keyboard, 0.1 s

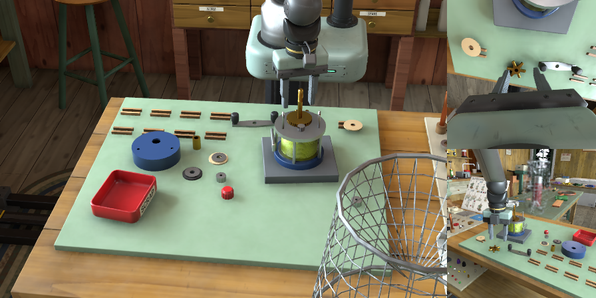R 142 782 1238, -1 100 0, -98 -1 -19, 50. Base. Camera 855, -2 59 80, 100 3 0

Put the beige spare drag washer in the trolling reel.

> d23 f1 s4 q3
